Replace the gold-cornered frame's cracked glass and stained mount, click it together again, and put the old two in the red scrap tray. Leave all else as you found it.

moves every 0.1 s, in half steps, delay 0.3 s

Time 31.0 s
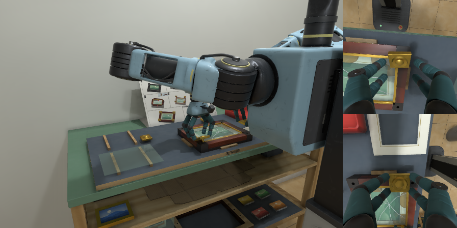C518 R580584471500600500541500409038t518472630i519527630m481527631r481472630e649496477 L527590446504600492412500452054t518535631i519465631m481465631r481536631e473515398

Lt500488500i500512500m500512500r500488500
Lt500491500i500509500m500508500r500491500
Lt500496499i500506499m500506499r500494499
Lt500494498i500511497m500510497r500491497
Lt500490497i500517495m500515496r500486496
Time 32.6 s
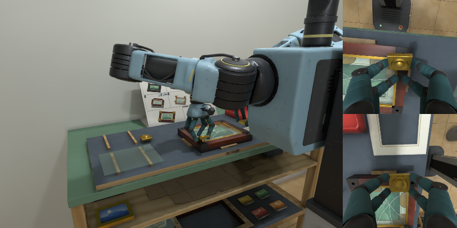C518 R580584471500600500541500409038t518472630i519527630m481527631r481472630e649496477 L527590446504600492412500452038t518527630i519472631m481490627r481511627e473515398

L482462485505466515500e498472482
L477474481507448522500
L472486477507434526500
L469492475509430527500
L466498472509428527500
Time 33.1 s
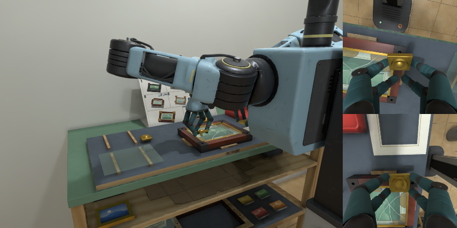C518 R580584471500600500541500409038t518472630i519527630m481527631r481472630e649496477 L524583444499600495421496438038t518527630i519472631m481490627r481511627e472511394

L465498474510428530500
L466500472508428529500e506484502
L466498472508428529500
L465500474510428530500
L465500474510428530500
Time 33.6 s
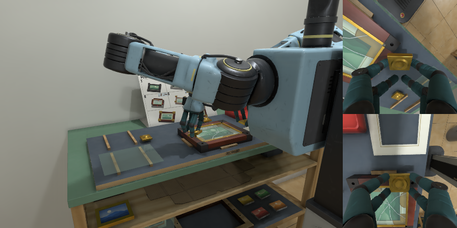C518 R580584471500600500541500409038t518472630i519527630m481527631r481472630e649496477 L515582438479598496470489405038t518527630i519472631m481490627r481511627e472508392

L467502475510428530500
L469504475508430529500
L472516477507438526500e506500517
L475528480507450522500e506504517
L483538487504468512500
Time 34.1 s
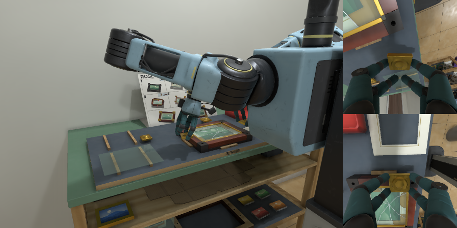C518 R580584471500600500541500409038t518472630i519527630m481527631r481472630e649496477 L508583433464592487523495403038t518527630i519472631m481490627r481511627e473507393

L492542493
L498530495
hold
hold
hold
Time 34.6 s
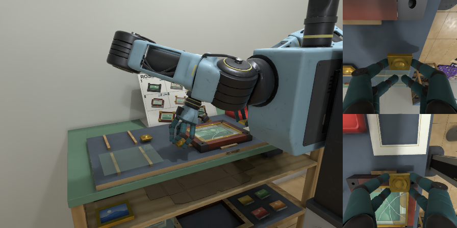C518 R580584471500600500541500409038t518472630i519527630m481527631r481472630e649496477 L505590431460590481541499409038t518527630i519472631m481490627r481511627e473509396

L501500498
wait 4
L503508499501500503500
L504518500
L504526500501498503500
L504524500
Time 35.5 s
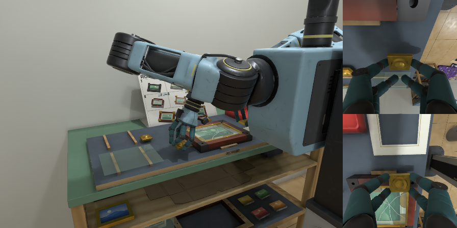C518 R580584471500600500541500409038t518472630i519527630m481527631r481472630e649496477 L505591431460590482541500409038t518527630i519472631m481490627r481511627e473509396

L503520497
L503514497
hold
L501504498t500491499i500514497
Lt500497500i500505499
